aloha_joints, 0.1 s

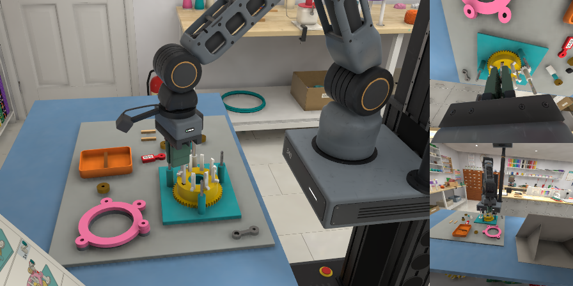R joints -16 21 107 0 52 -6, 480 116 127, 1 0 -100, 38 -93 1, 7. Torso joints 510. Base. Camera 529 799 573, -15 -84 -52, -99 16 3
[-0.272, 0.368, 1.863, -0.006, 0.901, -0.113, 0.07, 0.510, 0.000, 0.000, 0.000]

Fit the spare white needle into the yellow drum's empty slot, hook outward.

[-0.272, 0.376, 1.868, -0.006, 0.887, -0.117, 0.00, 0.510, 0.000, 0.000, 0.000]
